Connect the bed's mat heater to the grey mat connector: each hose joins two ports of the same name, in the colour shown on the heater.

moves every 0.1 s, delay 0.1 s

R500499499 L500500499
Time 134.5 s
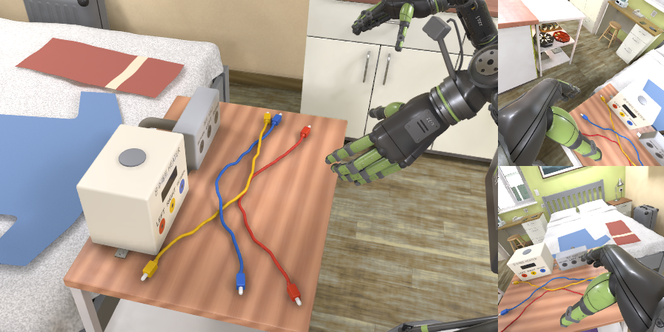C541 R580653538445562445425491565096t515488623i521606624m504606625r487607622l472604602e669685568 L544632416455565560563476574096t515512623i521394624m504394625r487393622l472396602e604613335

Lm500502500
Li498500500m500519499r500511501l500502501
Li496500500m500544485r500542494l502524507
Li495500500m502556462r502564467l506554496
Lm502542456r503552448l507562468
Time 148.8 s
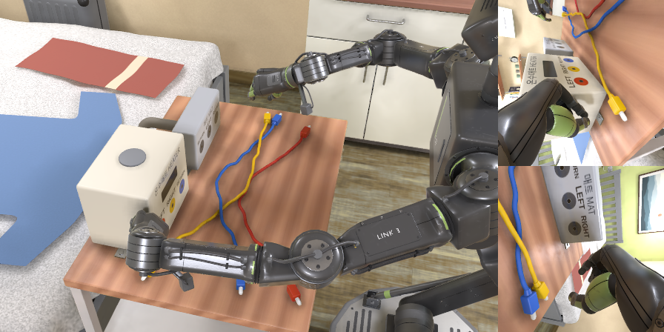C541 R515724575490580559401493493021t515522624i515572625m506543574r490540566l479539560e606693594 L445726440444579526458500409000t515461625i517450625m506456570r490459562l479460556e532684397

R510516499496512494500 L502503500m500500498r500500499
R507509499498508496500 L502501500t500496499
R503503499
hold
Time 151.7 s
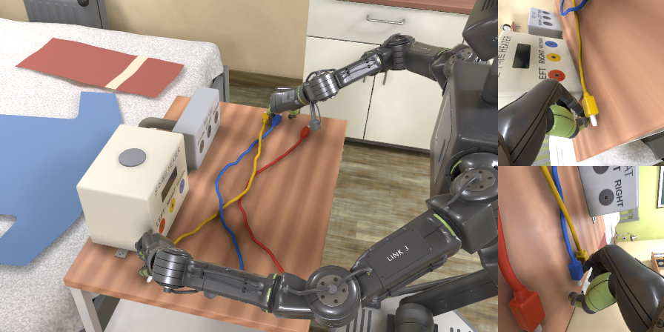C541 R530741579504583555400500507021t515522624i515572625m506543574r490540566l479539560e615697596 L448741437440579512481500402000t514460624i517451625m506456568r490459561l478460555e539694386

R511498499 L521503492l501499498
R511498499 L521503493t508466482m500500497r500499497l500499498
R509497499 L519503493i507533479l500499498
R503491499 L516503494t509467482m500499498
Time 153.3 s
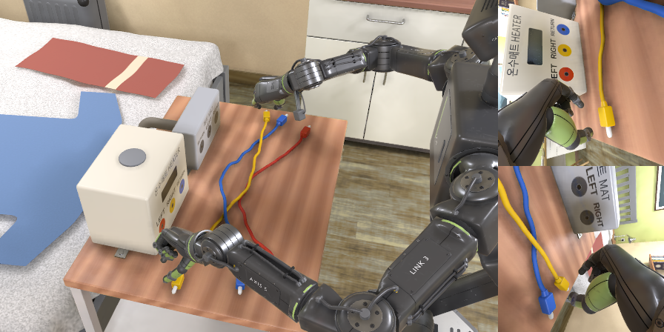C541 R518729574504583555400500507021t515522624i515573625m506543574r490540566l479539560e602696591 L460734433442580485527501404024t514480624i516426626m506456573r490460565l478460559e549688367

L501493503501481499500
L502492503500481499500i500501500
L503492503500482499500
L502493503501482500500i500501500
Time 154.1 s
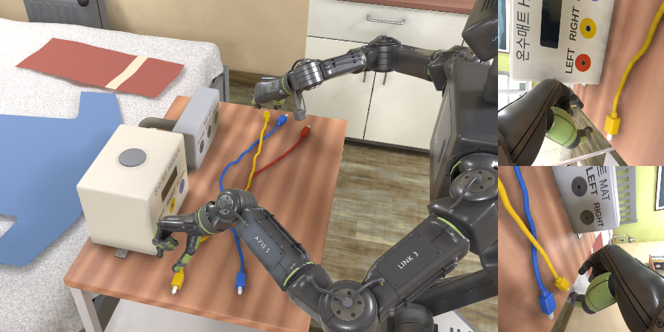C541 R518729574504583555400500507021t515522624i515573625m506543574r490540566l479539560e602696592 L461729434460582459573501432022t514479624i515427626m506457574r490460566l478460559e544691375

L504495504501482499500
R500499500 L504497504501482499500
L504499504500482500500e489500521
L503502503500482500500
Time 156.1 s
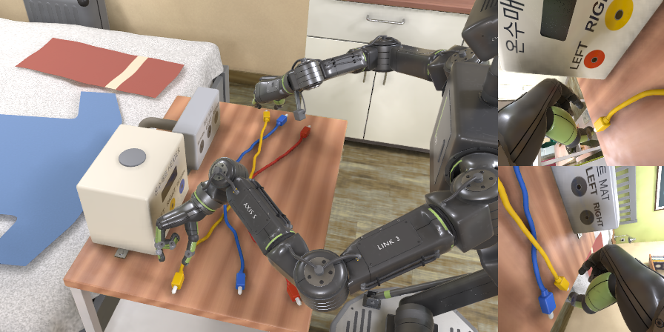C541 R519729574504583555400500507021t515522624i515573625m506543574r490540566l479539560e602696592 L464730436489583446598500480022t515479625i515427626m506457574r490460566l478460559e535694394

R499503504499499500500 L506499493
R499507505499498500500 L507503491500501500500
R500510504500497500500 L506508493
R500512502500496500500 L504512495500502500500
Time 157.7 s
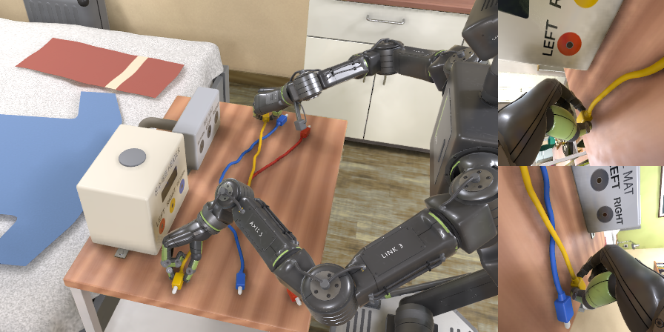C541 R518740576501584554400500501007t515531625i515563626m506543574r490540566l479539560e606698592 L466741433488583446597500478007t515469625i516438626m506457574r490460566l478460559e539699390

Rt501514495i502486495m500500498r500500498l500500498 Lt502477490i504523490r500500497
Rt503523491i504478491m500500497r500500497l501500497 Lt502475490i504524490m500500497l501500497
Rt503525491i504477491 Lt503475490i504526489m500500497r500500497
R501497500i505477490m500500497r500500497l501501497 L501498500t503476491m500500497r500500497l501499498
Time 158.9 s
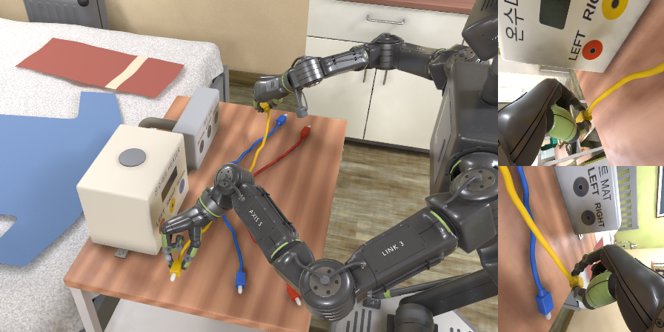C541 R518729576501584555400500501002t514534623i529559625m506544565r490541558l479541552e605694593 L466730433488583446597500478005t515467624i515439626m506456564r490459557l478459552e537694389

Rt509522492i492475488m500501498l500501499
Lr499498499
Rt509523491i500476489m500501499r499502499
Rt504525490i504479491
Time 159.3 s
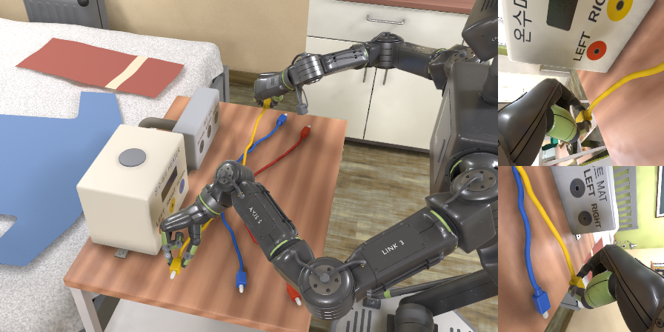C541 R518728576501584555400500501005t521532624i516560625m506545563r490542556l478542551e604694593 L466729433488583446597500478005t515467624i515439626m506455563r490458556l478459551e537693389

Rt500525491
Rt497524491
hold
Rt497523491i503477490
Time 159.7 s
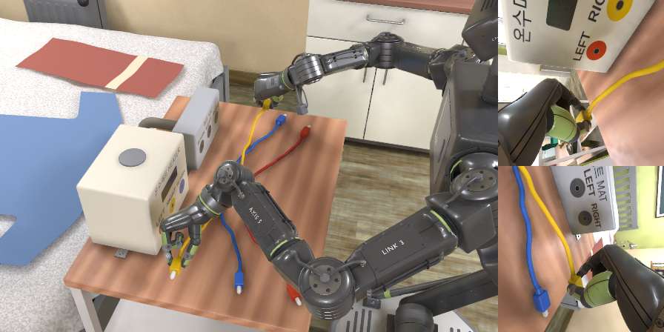C541 R518728576501584555400500501005t523533624i517561625m506545562r490543556l478542551e604694593 L466729433488583446597500478005t515467624i515439626m506455563r490457556l478459551e537693389

hold
Ri499475489
Rt505522491i490474487
Rt509521492
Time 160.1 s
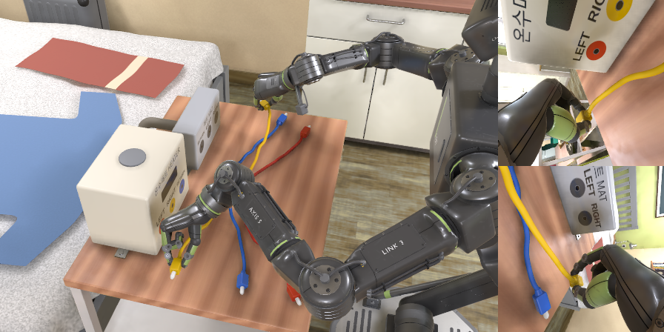C541 R518728576501584555400500501004t513535623i523562626m506545562r490543556l478542551e604694593 L466729433488583446597500478005t515467624i515439626m506455563r490457556l478459551e537693389

Rt509523491i502476490
Ri504478491
Rt500524491
hold
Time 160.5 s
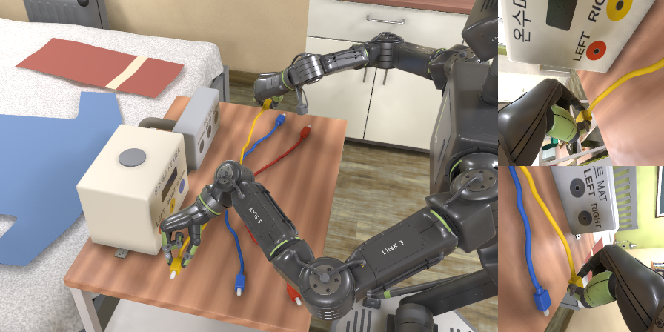C541 R518728576501584555400500501005t523533624i516561625m506545562r490543556l478542551e604694593 L466729433488583446597500478005t515467624i515439626m506455563r490457556l478459551e537693389

R500499499500499501500 L501498500501501501500
R499498498500496501500t497523491 L502498503501505501500
R498498497501493500500 L503498506500509500500
R497497495501490500500 L505497510500513500500
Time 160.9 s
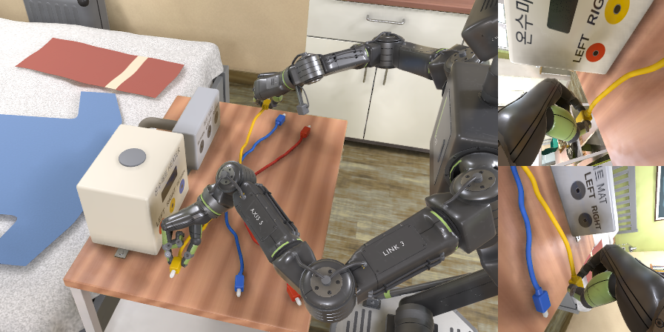C541 R517728576498584555400500497005t522533624i515561625m506545562r490543556l478542551e605694593 L466729434485583447596500473005t515467624i516439626m506455563r490457556l478459551e538693388

R496497493501487501500 L506497513500517500500
R495498492500485501500t497523491i504477491 L506498513500518500500
R495498492500485501500 L506498513500518500500
R495498492500485501500 L507498513501518500500
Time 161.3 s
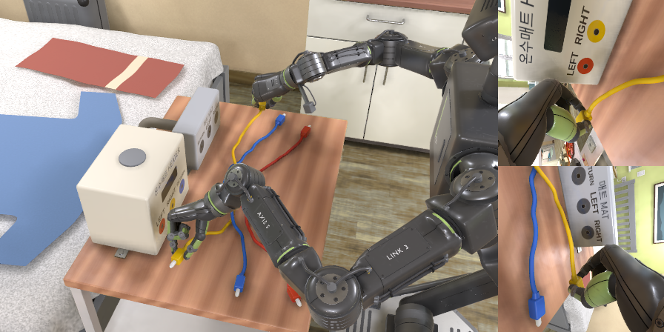C541 R514727573487583554403499477005t520533624i515561625m506545562r490543556l478542551e607693595 L468728439473583452587500450005t515467624i516439626m506455563r490457556l478459551e539693384

R495498492501485501500 L507498513501518500500
R495499492501485501500 L507498513500518500500
R495499492501485501500e503494503 L506498512500518500500
R495499493500485501500t498522491i505475489 L506499513501518500500e503495492
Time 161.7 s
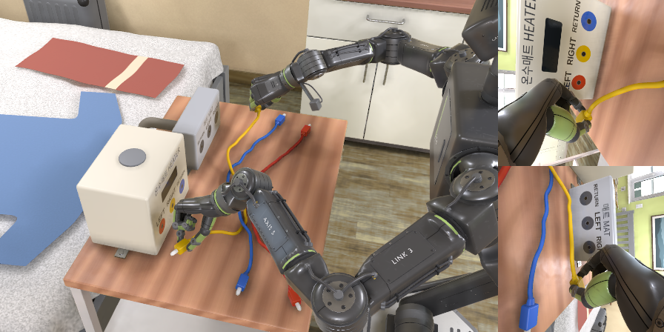C541 R511727570474582551410499456005t519533624i515562626m506545562r490543556l478542551e609692596 L470728446461583461570500429005t515467624i516439626m506455563r490457556l478459551e541693380

R495499493500485501500 L506499512501518500500
R496499493501485500500 L506499512500518500500
R495499493501484500500 L506499512500518500500
R494499493501484501500 L506498512501518500500
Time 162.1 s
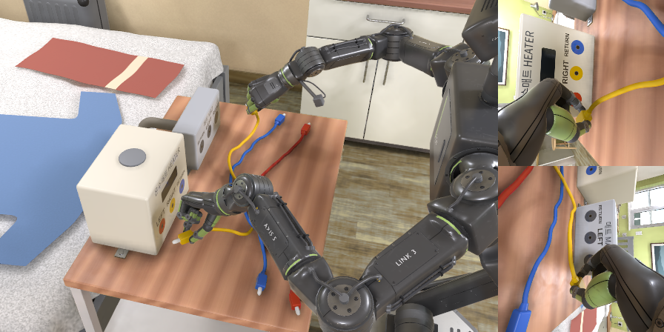C541 R508727567463581545422499437006t517533624i515561625m506545562r490543556l478542551e611690597 L472728452452583473548500412005t515467624i516439626m506455563r490457556l478459551e543691377

R494500493501485501500 L506499512501518500500
R495500493500485500500 L505499512500518500500
R494500493500485500500 L505500512500518500500t505476491i504525489
R494499494501485501500 L505500513500518500500
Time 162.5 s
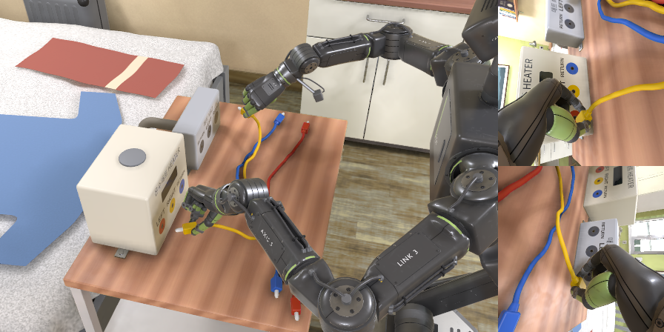C541 R505727564453581535439499421006t515532624i515561625m506545562r490543556l478542551e610689597 L474728458447584488523500403005t515467624i516439626m506455563r490457556l478459551e543690375

R494500494501485501500 L504500512500518500500
R493500496501485501500 L504499512500518500500
R492500496501485501500 L503499512500518500500i500526488
R492500496501485501500 L502500513500518500500
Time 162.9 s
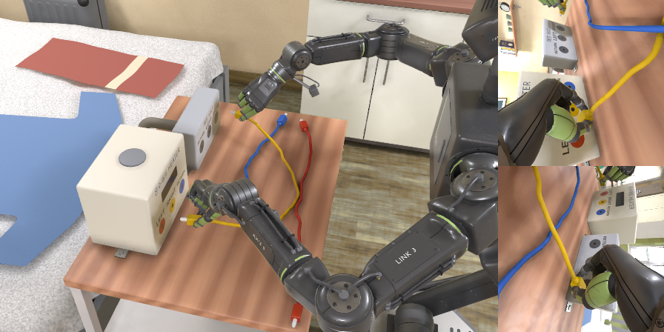C541 R501728561445580525458499409006t515532624i515561625m506545562r490543556l478542551e607688596 L476728464446584502496500400005t516467624i521439626m506455563r490457556l478459551e542689377

R493501497501485500500 L500500512500518500500
R494501498501487500500 L500501511500516500500t504475491i504524490e493501513
R494500499501489501500 L499501509500513500500e493500513
R493500500500493501500 L496501509500508501500
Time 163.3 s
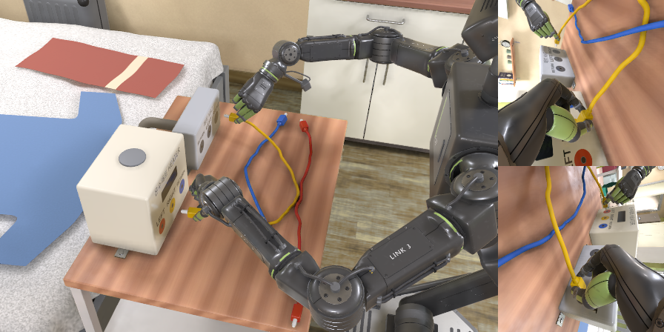C541 R497728560441579514477500403006t515532624i515561625m506545562r490543556l478542551e603690594 L475729470448584516472501404005t519468624i517439626m506456563r490457556l478459551e540690381

R493501500500497500500 L493502508i501526489
R496500500 L495501505
R499499500 L499499501500500500500
hold
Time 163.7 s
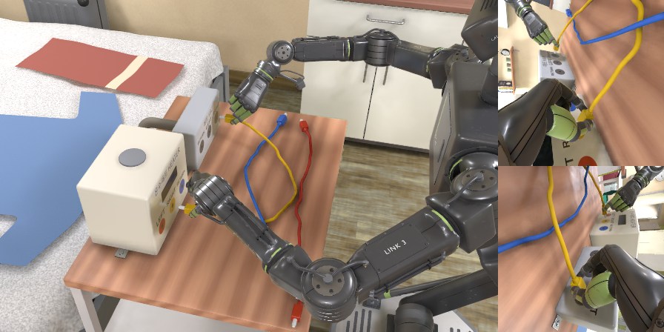C541 R495729560440579511481500402006t515533624i515561625m506545562r490543556l478542551e599691592 L473730473448584518467500406005t519468625i519439626m506456563r490457556l478459551e537690386

hold
hold
hold
hold
hold
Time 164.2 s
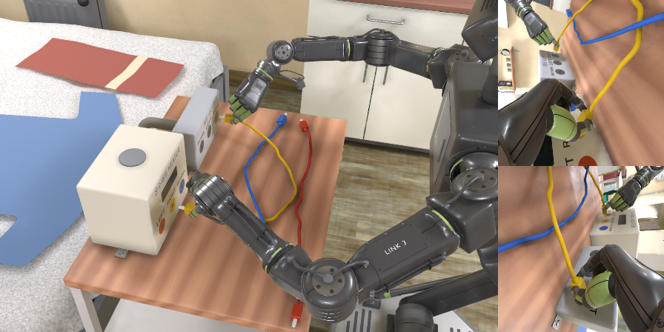C541 R495729560440579512481500402006t515533624i516561625m506545562r490543556l478542551e599691592 L473730472448584518467500406005t519468625i519439626m506456563r490457556l478459551e537690386

R499500500500501498500 L496498502500498499500
R497501501499501496500 L492498504499497498500
R496500501499501497500 L492498504499498498500
R496499501 L495498502
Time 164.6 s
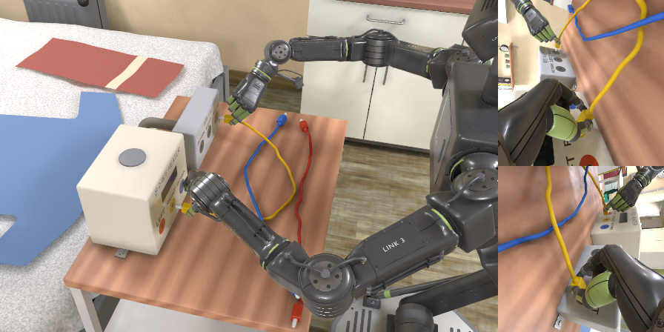C541 R494730561443581512480500402006t515533624i516561625m506545562r490543556l478542551e598691591 L471730474449585516470500405005t519468625i519439626m506456563r490457556l478459551e536690388

R496499500 L497498500
R497498500 L497498500
R496498501 L496499501
R496499501 L496499501
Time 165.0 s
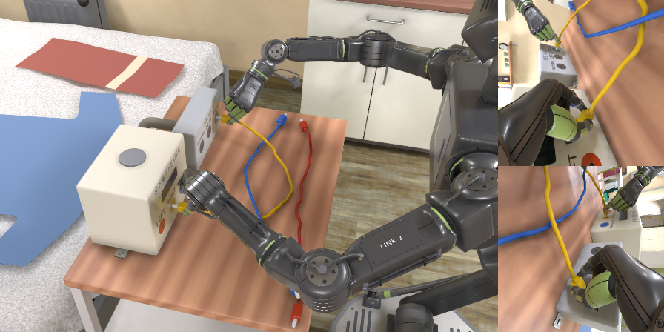C541 R492730561443581512480500402006t515533624i516561625m506545562r490543556l478542551e595691590 L469730474450585516470500405005t519468625i519439626m506456563r490457556l478459551e535690391

R497499500500500499500
R498497500500501498500 L499498500
hold
hold
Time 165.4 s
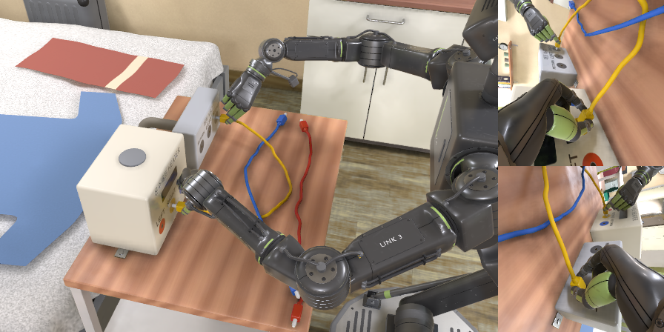C541 R491729561445583512479500402006t516532624i516561625m506545562r490543556l478542551e594691588 L468730475450585516470500405005t519468625i519439626m506456563r490457556l478459551e535690392

hold
hold
R498499501t502532486i506468484 L498500499t503466484i504534481
R497499501t502534484i506466482 L496500499t503464483i504536480
R495499502t503535483i507465481 L494500499t503464482i505536479
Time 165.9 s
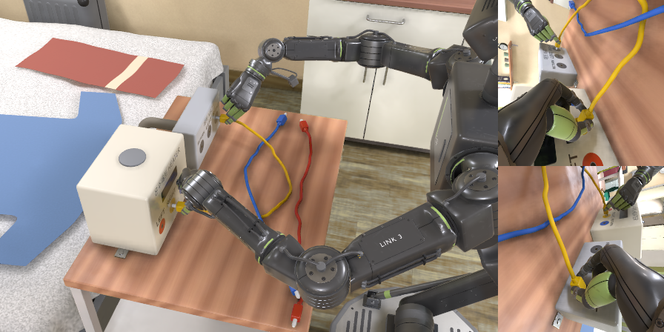C541 R491730561445583512479500402005t516533624i516561625m506545562r490543556l478542551e593691588 L468730475450585516470500405005t519467624i517439626m506456563r490457556l478459551e535690392

R493498503 L492499498i507535480
R492498503 L491500498
R493499504500500500500 L491500497500500501500
R493498505500499501500 L490499496500500501500t500466483m500499500
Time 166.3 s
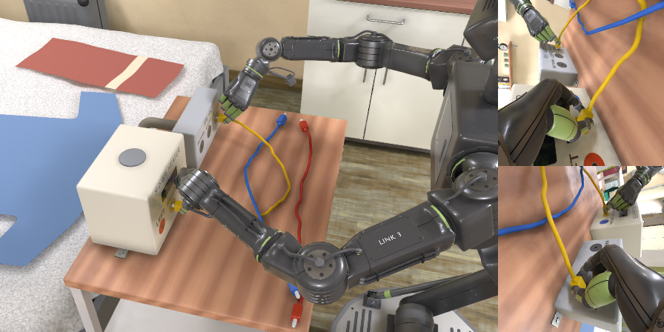C541 R489729562445583511480500402005t516533624i516561625m506545562r490543556l478542551e591691587 L466730475451585517469500405004t521466624i516439625m506456563r490457556l478459551e534690394

R491498505500499501500 L488499496500500501500
R489499505 L486500496500500501500
R488499506t501534484 L484500496t499465483i507536481
R487499507501501501500t503534483 L483500496
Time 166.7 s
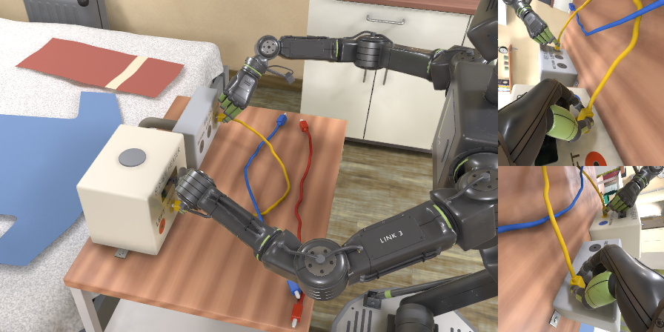C541 R489729562445583509482499402005t517534623i516561625m506545562r490543556l478542551e589691585 L466730475452586518466501406004t522465624i516438625m506455563r490457556l478459551e534690397

R487500507 L483500496
L484501497
R490501505 L486501497
R493501504 L489501497
